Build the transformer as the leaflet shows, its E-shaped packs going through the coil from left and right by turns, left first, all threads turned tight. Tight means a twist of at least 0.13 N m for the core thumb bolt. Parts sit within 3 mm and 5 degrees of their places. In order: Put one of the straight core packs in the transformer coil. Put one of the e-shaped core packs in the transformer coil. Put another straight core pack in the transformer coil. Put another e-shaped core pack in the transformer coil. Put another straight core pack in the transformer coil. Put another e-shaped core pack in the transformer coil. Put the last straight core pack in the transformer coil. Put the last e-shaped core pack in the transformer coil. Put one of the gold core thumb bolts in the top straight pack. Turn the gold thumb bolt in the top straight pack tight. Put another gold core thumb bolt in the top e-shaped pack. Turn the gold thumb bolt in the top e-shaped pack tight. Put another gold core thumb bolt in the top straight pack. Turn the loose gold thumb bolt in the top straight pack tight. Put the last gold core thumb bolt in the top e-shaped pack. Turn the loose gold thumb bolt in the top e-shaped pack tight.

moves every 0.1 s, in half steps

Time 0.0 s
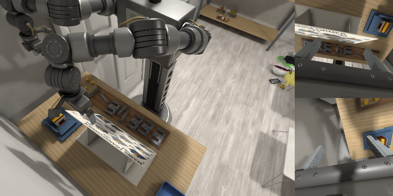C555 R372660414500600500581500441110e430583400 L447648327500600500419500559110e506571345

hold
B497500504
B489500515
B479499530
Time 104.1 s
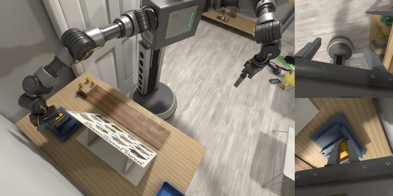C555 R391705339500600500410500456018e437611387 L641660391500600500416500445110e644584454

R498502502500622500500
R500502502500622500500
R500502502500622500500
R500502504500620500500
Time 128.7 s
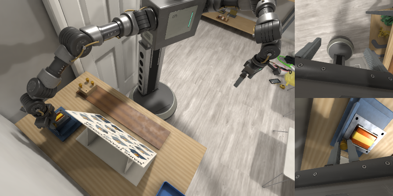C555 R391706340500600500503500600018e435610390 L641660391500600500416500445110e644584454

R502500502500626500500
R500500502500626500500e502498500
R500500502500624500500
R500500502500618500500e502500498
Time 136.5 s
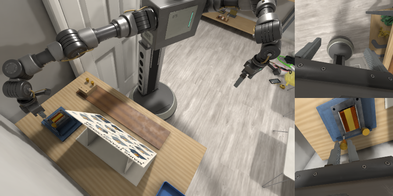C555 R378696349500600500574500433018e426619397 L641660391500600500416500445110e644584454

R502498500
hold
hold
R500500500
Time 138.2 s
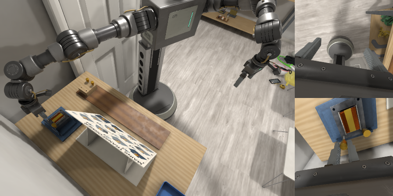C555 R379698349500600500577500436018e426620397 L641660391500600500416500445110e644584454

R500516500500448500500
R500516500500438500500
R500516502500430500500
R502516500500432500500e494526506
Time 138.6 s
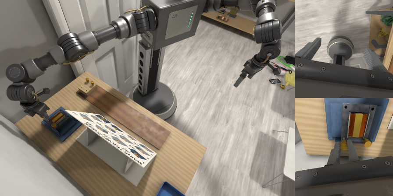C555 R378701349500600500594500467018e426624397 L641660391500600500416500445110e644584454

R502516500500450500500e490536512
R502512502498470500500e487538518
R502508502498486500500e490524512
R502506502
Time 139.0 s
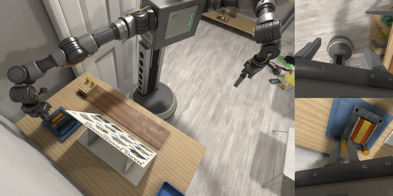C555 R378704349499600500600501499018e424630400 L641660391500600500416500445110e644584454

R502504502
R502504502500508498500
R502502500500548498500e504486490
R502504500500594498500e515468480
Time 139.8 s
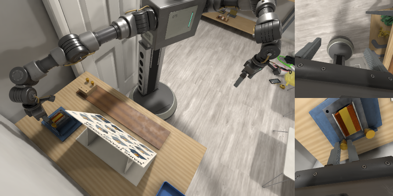C555 R378705349500600500565500424018e427624396 L641660391500600500416500445110e644584454

R500502500500626500500
R500502500500626500500
R500502500500626500500
R500502500500624500500
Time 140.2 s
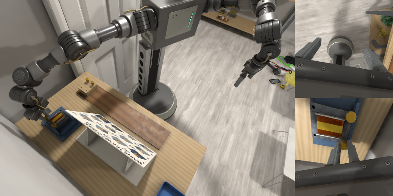C555 R379705349500600500471500404018e429618394 L641660391500600500416500445110e644584454

R500502500500624500500
R500502500500626500500
R500502500500626500500
R500502500498624500500
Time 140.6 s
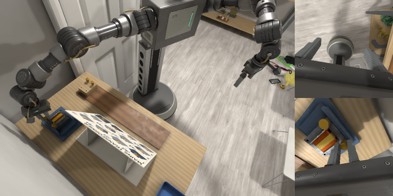C555 R378705349500600500408500461018e429614394 L641660391500600500416500445110e644584454

R500502500498624500500
R500502502500624500500
R500502502500624500500
R500502502500624500500
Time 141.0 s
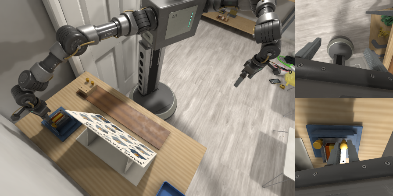C555 R378705349500600500407500536018e428613395 L641660391500600500416500445110e644584454

R500502502500624500500
R500502502500624500500e498504502
R500502502500624498500
R500502502500624500500e500500500
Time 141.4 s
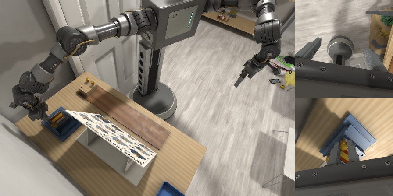C555 R378705349500600500479500598018e428614396 L641660391500600500416500445110e644584454

R502502502500624500500
R502502502500622500500e500498500
R502502502500624498500e500498500
R502502502500622498500
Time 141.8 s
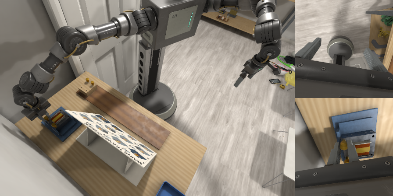C555 R378705349500600500562500579018e428613396 L641660391500600500416500445110e644584454

R502502502500624500500e500498500
R502502502500616500500
R502502502500574498500
hold
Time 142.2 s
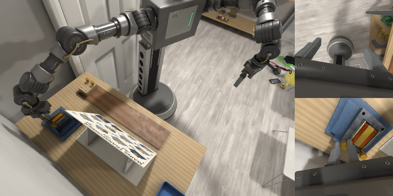C555 R378705349500600500599500515018e427614396 L641660391500600500416500445110e644584454

hold
R500502502500500500500
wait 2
R500502502502498500510
R500502502502498500507
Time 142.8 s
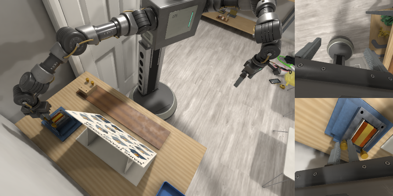C555 R378705349500600500599500513018e427614396 L641660391500600500416500445110e644584454

R500502500500500500500
hold
R500498502500474500500
R500498502500426500500
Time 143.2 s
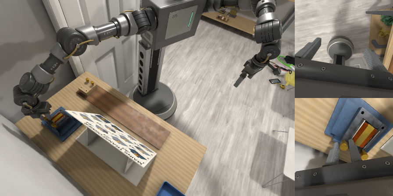C555 R378706349500600500599500514025e427614396 L641660391500600500416500445110e644584454

R500498500500390500500
R502500500500376500500
R500498500500376500500
R500498500500376500500
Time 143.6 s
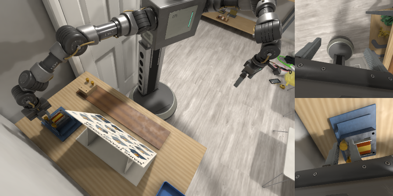C555 R378706349500600500552500585025e429613395 L641660391500600500416500445110e644584454

R500500500500376500500
R500500500500378500500e502522494
R500500500500376500500
R502500502500378498500
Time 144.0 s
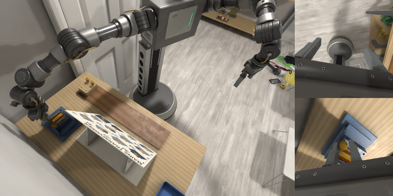C555 R378706349499600501467499594025e429616394 L641660391500600500416500445110e644584454

R502498500498378498500
R500498500498376498500
R500498500500378500500
R500500502500376500500
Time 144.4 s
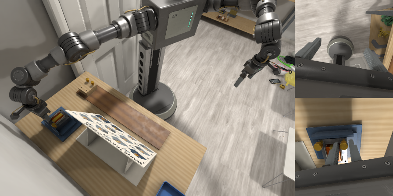C555 R378705349500600500406500534025e427622395 L641660391500600500416500445110e644584454

R502500500500376500500e494514504
R500500500500376500500e500504504
R500498500500376500500e502496500
R500498500500378500500e498500500
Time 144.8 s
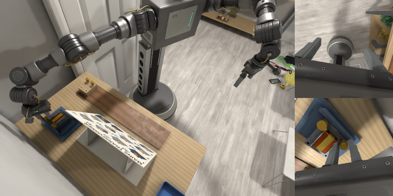C555 R378705349500600500414500449025e427624396 L641660391500600500416500445110e644584454

R502500500500376500500e500502500
R500500500500376500500e498504502
R500500500500378500500e500500500
R500498500500376500500e500500502
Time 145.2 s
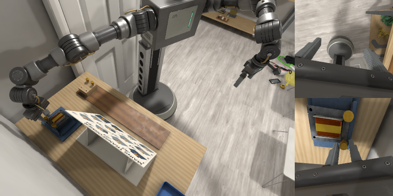C555 R378705349500600500485500401025e427624396 L641660391500600500416500445110e644584454

R502498502502400500474e500498498
R500498502502448500500
hold
hold
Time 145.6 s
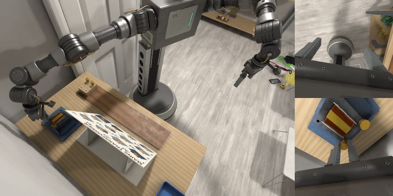C555 R379705349500600500530500405018e427624396 L641660391500600500416500445110e644584454

hold
hold
R500500500500528500500
R500500500500574500500
R500500500500608500500
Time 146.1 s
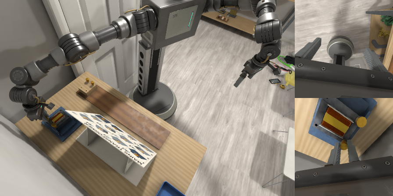C555 R379705349500600500507500400018e427623396 L641660391500600500416500445110e644584454

R500500500500622500500
R500500500500626500500
R500500502500624500500
R500500502500622500500
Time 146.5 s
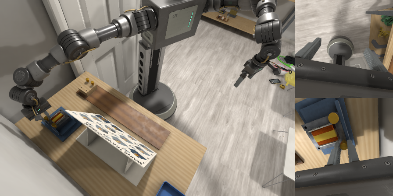C555 R379705349500600500435500424018e429617394 L641660391500600500416500445110e644584454

R500500502500622500500
R500500502500624500500
R500500502500624500500
R500500502500624500500
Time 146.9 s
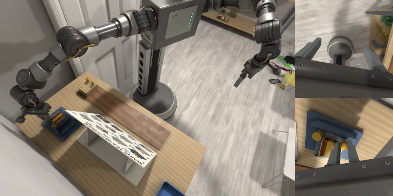C555 R378705349500600500401500513018e429613395 L641660391500600500416500445110e644584454

R500500502500624500500
R502500502500624500500
R502500502500622500500
R502500502500624500500
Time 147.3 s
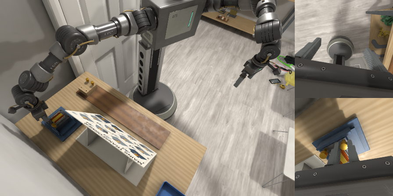C555 R378705349500600500447500585018e428613396 L641660391500600500416500445110e644584454

R502500502500624500500e498504502
R502500502500622500500
R502500502500624500500e502498498
R502500502500624500500
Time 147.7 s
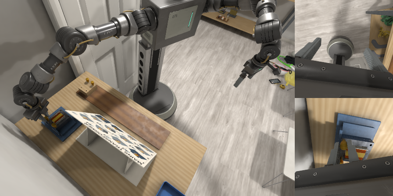C555 R378705349500600500532500595018e428613396 L641660391500600500416500445110e644584454

R502500502500624500500e500502500
R502500502500624500500e500502500
R502500500500624500500e502500498
R502500500500598500500
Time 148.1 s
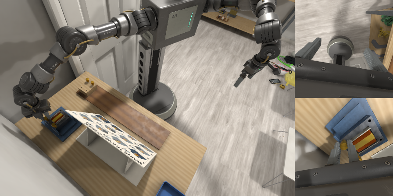C555 R378705349500600500594500535018e428613396 L641660391500600500416500445110e644584454

R502500500500550500500
hold
hold
R500500500500500500510
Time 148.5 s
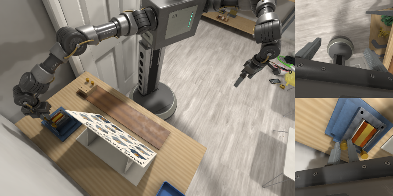C555 R378705349500600500599500513018e428614396 L641660391500600500416500445110e644584454

R500500500500500500507
hold
R500500500
R500500500500490500500
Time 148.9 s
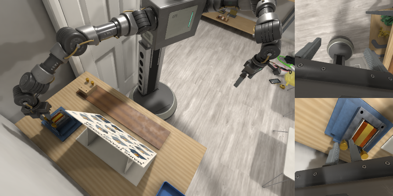C555 R378706349500600500599500513025e428614396 L641660391500600500416500445110e644584454

R500500500500450500500
R500498500500406500500
R502498500500382500500
R500498500500374500500
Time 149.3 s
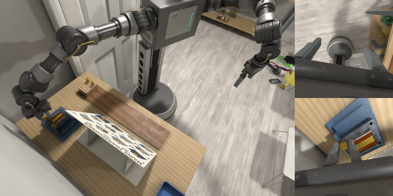C555 R378706349500600500584500554025e428613395 L641660391500600500416500445110e644584454

R500500500500374498500
R500500500500378498500
R500500502500376500500
R500500502498378500500e500520496
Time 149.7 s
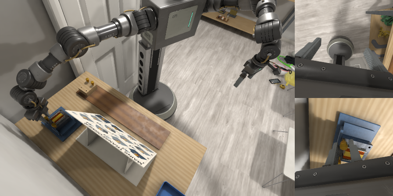C555 R378706349500600501511499599025e429614394 L641660391500600500416500445110e644584454

R500498500498376500500
R500498500500376498500
R502500498500376498500
R500502500500376500500
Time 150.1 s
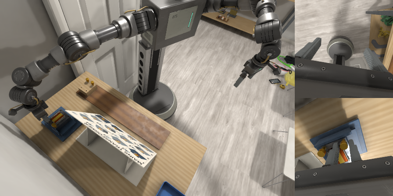C555 R378705349500600500422500562025e428620395 L641660391500600500416500445110e644584454

R502500500500378500500
R502498502500378500500e494516508
R502498502500378498500e496502504
R500500500500376498500
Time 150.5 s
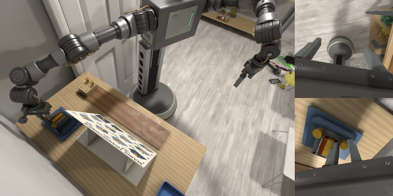C555 R378705349500600500402500480025e427624396 L641660391500600500416500445110e644584454

R500500500500376500500e500502500
R498500502500376500500e500500500
R502498498500376500500e502496496
R500498500500376500500e500498500
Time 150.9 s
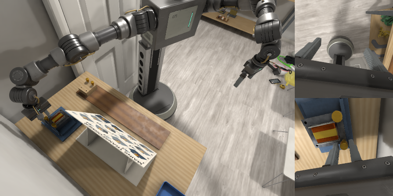C555 R378706349500600500453500412025e427624396 L641660391500600500416500445110e644584454

R502498500500374500500e500498498
R500500502500384500474e498504502
R500500502500424500500
hold
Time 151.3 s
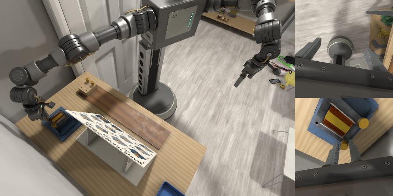C555 R378706349500600500527500404022e427624396 L641660391500600500416500445110e644584454

hold
R500500502500508500500
R500500500500550500500
R500500500500594500500
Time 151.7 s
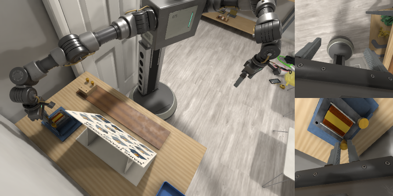C555 R378706349500600500524500403018e427624396 L641660391500600500416500445110e644584454

R500500500500618500500
R500500500500624500500
R500500500500626500500
R500500500500624500500
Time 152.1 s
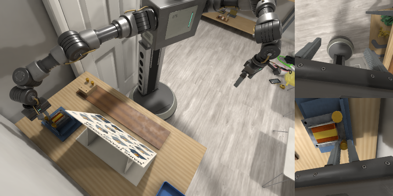C555 R378706349500600500435500424018e429618394 L641660391500600500416500445110e644584454

R500500502500624500500
R500500502500624500500
R500500502498624500500
R500500502498622500500
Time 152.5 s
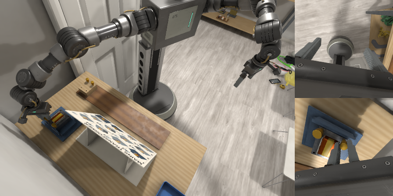C555 R378706349500600500400500502018e429614394 L641660391500600500416500445110e644584454

R500500500500624500500
R500500502500622500500
R500500502500622500500
R502500502500624500500
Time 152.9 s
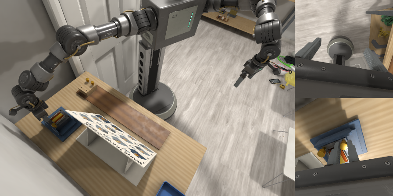C555 R378706349500600500438500578018e428613395 L641660391500600500416500445110e644584454

R502500502500624500500
R502500502500622500500e498504502
R500500502500626500500e500502500
R500500502500624500500
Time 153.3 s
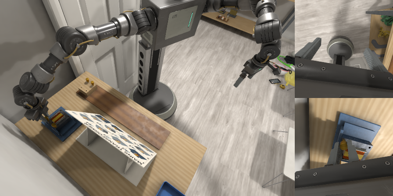C555 R378706349500600500511500599018e428613396 L641660391500600500416500445110e644584454

R500500502500624500500e500502500
R500500502500624500500
R500500502500622500500e500498502
R500500502500616500500
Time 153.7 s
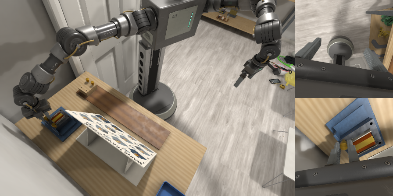C555 R378706349500600500590500544018e428614396 L641660391500600500416500445110e644584454

R500500502500574500500
hold
hold
hold
R500500502500500500510
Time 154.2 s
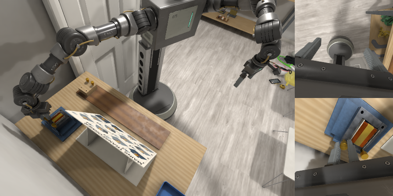C555 R378706349500600500599500513018e428614396 L641660391500600500416500445110e644584454

R500500502500500500507
hold
hold
hold
R502498498
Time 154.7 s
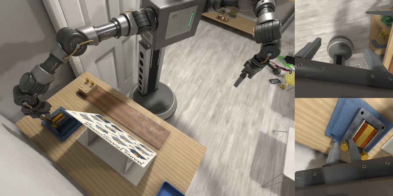C555 R378706349500600500599500513025e427615396 L641660391500600500416500445110e644584454

R502498498500472500500
R500498500500426500500
R500498502500390500500
R500498500500378500500
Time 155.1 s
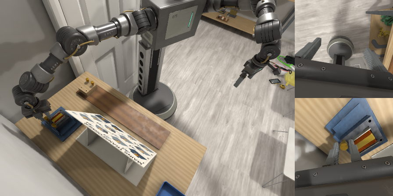C555 R378706349500600501589500545025e428613396 L641660391500600500416500445110e644584454

R500498500498378500500
R500500500500376500500
R500500500500376500500e504516492
R500500500500378500500
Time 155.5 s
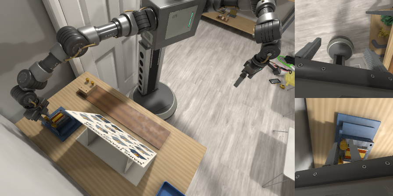C555 R378706349499600500511500599025e429614394 L641660391500600500416500445110e644584454

R502500502500376498500
R502500500500378498500
R500500500500378500500
R500500500498376500500
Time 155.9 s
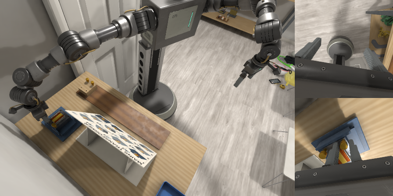C555 R378706349499600501429499571025e429619394 L641660391500600500416500445110e644584454

R502500500500378498500
R500500502500376498500
R500498500500378500500e494512504
R500498500500376500500e500500500
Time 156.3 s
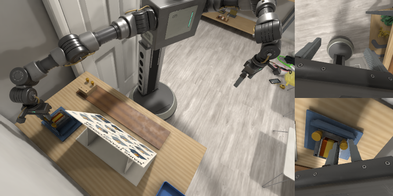C555 R378706349500600500401500490025e427624396 L641660391500600500416500445110e644584454

R502498500500378498500e500498502
R500500502500376500500e498500500
R500500500500374500500e500502500
R500500500500374500500e500502500
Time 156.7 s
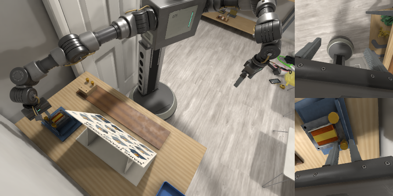C555 R378706349500600500435500424025e427624396 L641660391500600500416500445110e644584454

R500500502500376500500e500502502
R500498500500376500500e500498500
R500498500500402500474e500498500
R502500502500448500500
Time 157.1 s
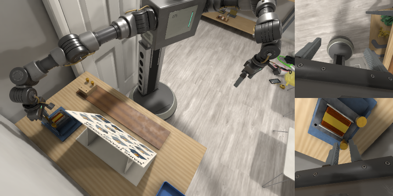C555 R378706349500600500524500403025e427624396 L641660391500600500416500445110e644584454

R500500502500486500500
hold
hold
hold
